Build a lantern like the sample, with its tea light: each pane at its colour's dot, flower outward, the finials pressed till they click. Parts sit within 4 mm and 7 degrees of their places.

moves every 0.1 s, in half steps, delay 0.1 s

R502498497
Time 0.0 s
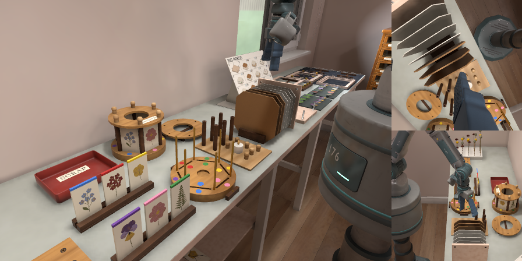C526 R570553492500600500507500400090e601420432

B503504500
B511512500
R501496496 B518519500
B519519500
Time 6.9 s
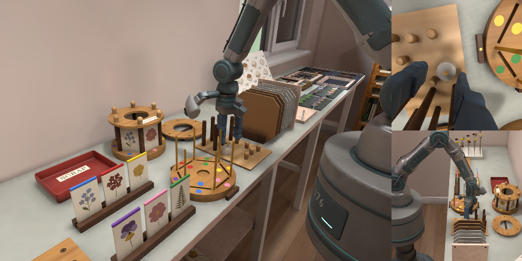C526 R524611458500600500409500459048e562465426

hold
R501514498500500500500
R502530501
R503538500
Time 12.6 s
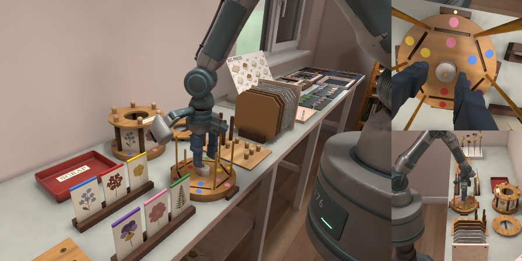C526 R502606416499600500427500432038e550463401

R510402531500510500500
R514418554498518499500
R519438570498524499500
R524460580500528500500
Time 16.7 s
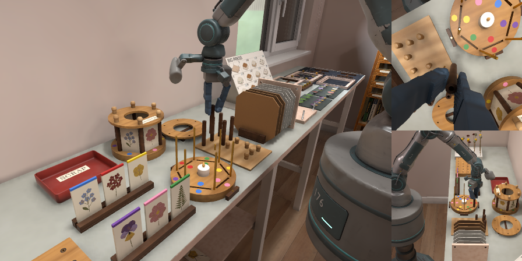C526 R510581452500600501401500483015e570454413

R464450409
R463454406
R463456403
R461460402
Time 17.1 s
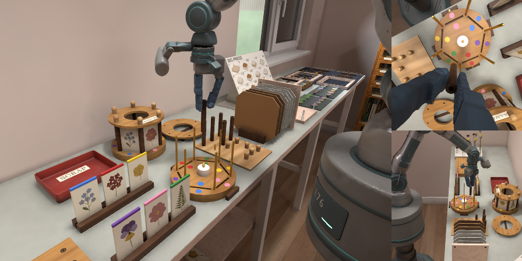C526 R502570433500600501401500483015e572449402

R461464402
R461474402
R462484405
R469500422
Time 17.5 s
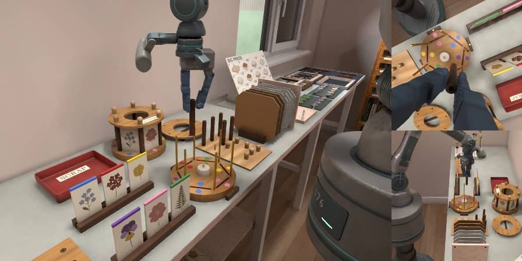C526 R493564409500600501401500483015e571448391

R482514453
R493518478
hold
R501500498
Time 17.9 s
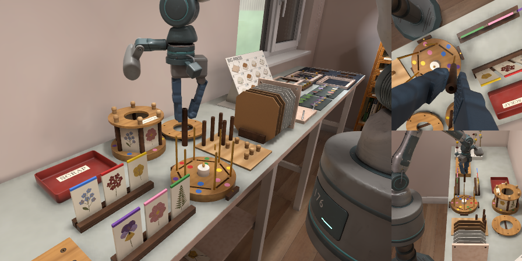C526 R490567402500600500401500483015e568449389

hold
hold
R503510500
R504524501
R504542501
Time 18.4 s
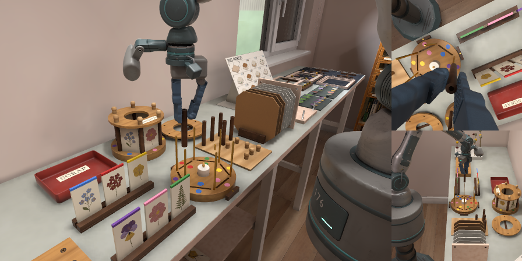C526 R490568402500600500401500483015e568449389

R503560500
R504584498
R502598497
R503592500
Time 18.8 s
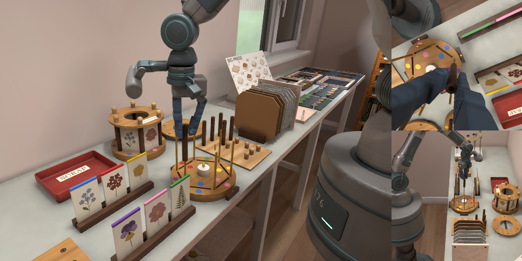C526 R490584402500600500401500483015e558456391

R503576500
R503552500
R504532498
R504512498
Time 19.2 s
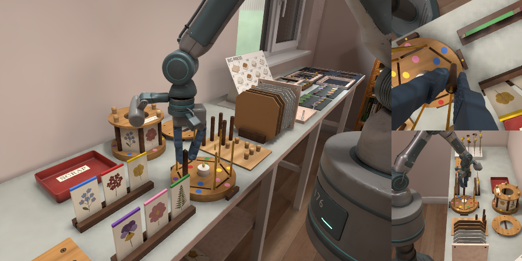C526 R490599402500600500401500483015e551461392

hold
hold
R501498498500500500512
hold
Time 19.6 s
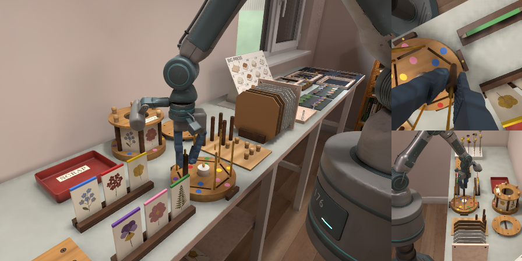C526 R490600402500600500401500483015e550462392

hold
hold
R503492500
R500474500
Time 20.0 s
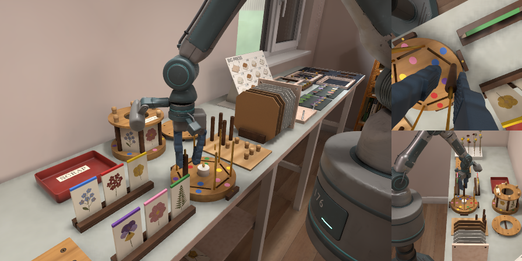C526 R490600402500600500401500483027e550462392

R497452498
R498432499
R499424504
R506432526
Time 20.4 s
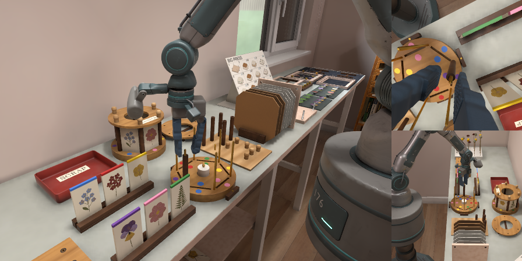C526 R489590402500600500401500483027e555458391

R512450552
R519470577
R524482595
R525492600
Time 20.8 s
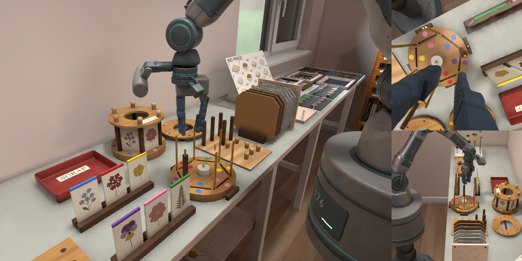C526 R493580418500600500401500483027e563453397

R525498600
R525504600
R525506600
R525510600
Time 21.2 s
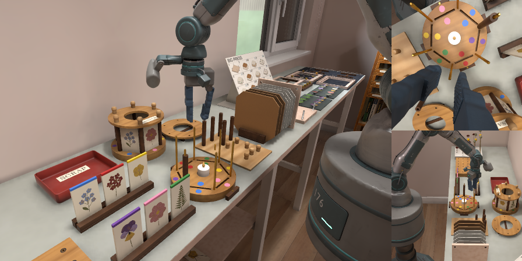C526 R497581440500600499401500483027e564456407

R525516600
R523520599
R524526595
R522534587
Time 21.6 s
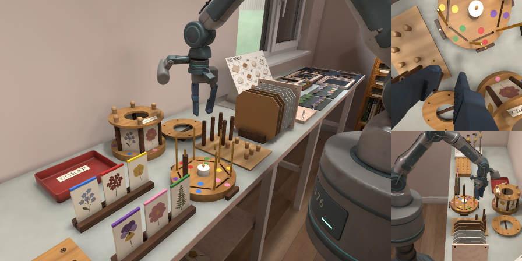C526 R502586462500600499401500483027e563461419

R519538577
R513536551
R507528525
R504516505
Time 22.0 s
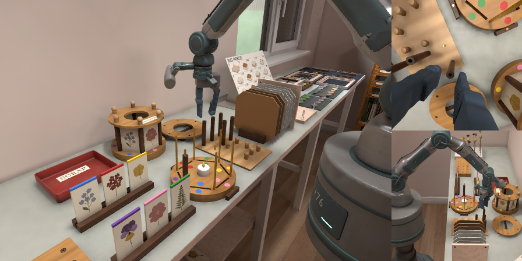C526 R505593474500600499401500483027e561466427

hold
hold
hold
R501514498
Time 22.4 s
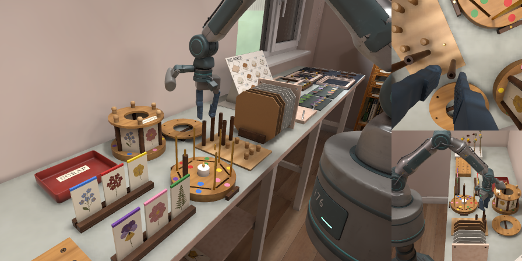C526 R505595474500600500401500483027e560468428

R501530498
R503538500
R504534498
R507528497
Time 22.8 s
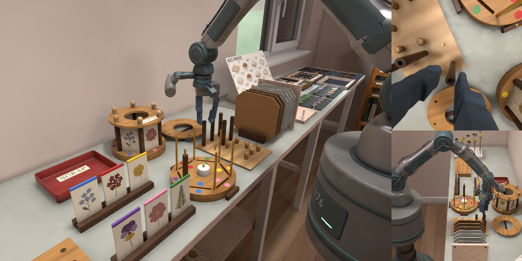C526 R505603475500600500401500483027e558471430

R506520499
hold
hold
R502498497
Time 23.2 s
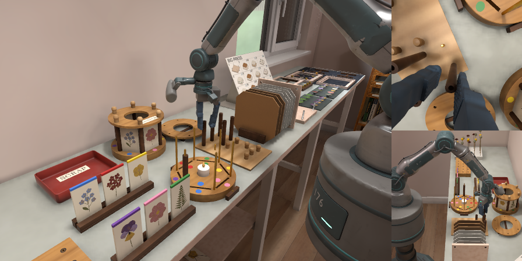C526 R505606475500600500401500483027e557473431

R502498497500502500473
hold
hold
hold
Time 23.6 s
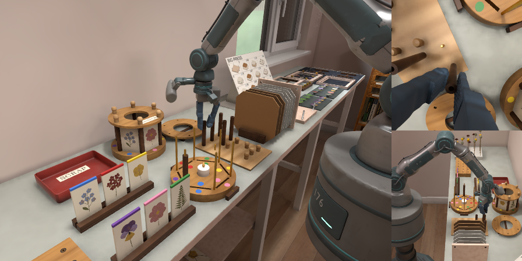C526 R505606475500600500401500484015e557473431

R501484498
R501462498
R503440495
R502428490
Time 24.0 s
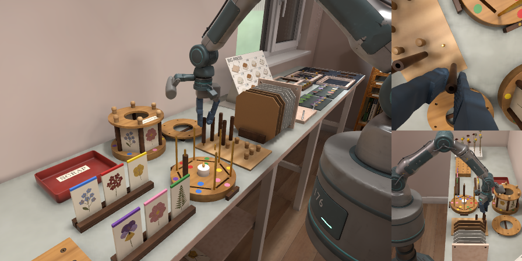C526 R505601475500600500401500484015e558471430

R503426471
R506428443
R507432420
R507440410
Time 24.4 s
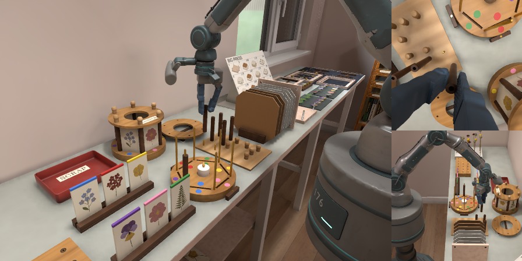C526 R506584464500600500401500484015e566459419

R507446407
R508452405
R508456401
R510458399
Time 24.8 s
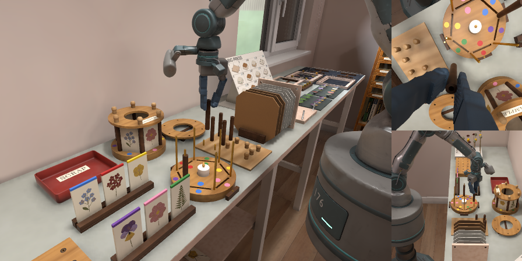C526 R507575446500600501401500484015e571452409

R508460398
R508464398
R509468396
R509472396
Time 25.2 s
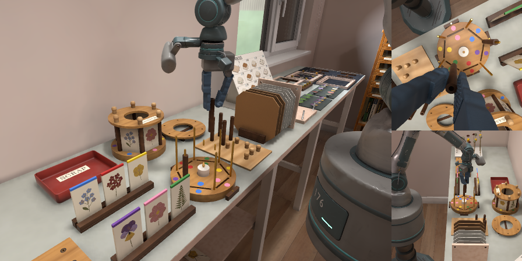C526 R509567425500600501401500484015e579445397

R508480398
R507490400
R506504419
R506516450
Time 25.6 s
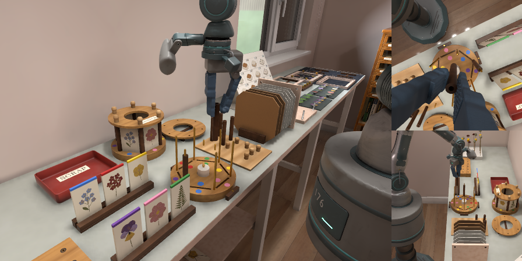C526 R510564403500600501401500484015e585442388

R503518478
hold
hold
hold
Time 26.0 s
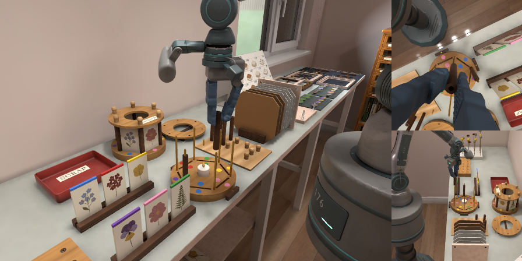C526 R511567399500600500401500484015e584442386

hold
R503510500
R504524501502500501500
R503544500
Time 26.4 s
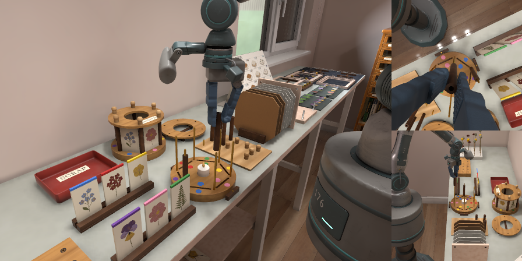C526 R511568399500600500401500484015e583442386

R504560498
R503582500
R503596500
R503594500
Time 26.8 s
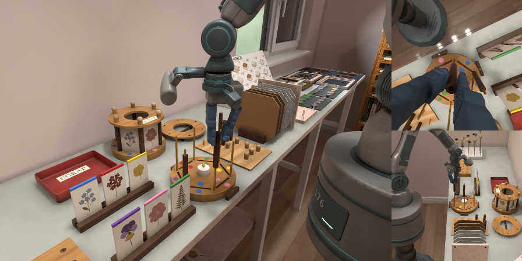C526 R511587399500600500401500484015e570448389

R503578500
R504552498
R503532500
R503512500
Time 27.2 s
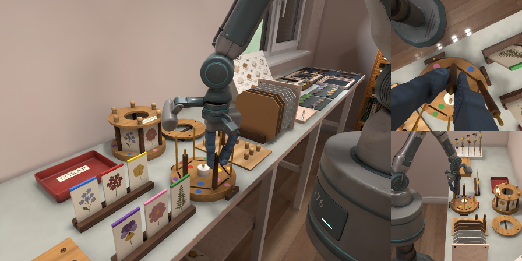C526 R511599399500600500401500484015e561453390

R503502500
hold
hold
R501498498500500500512
hold
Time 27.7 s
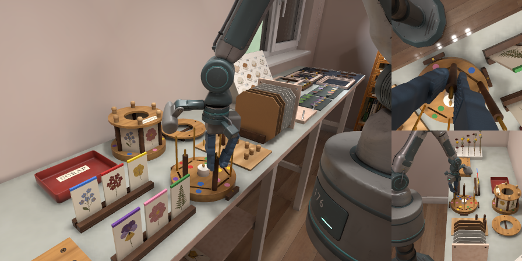C526 R511601399500600501401500484015e560454390

hold
hold
R500484500
R498460499
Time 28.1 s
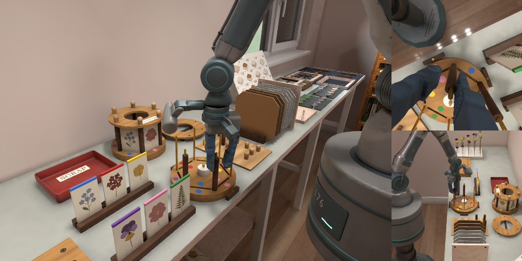C526 R511600399500600500401500484027e560454390

R498438499
R500424500
R503428517
R509444546
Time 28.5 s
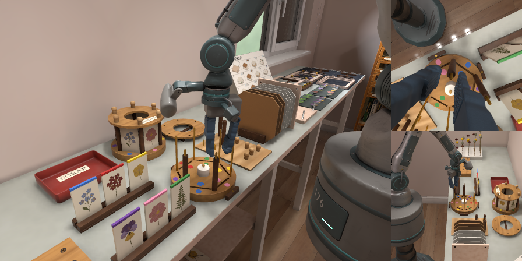C526 R510587399499600501401499484027e568449389

R515462576
R520478597
R521488605
R523496607
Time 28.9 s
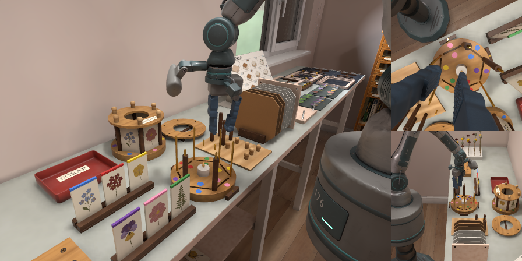C526 R514580419499600500401499484027e576446396

R520502607
R521506605
R521510605
R521514605
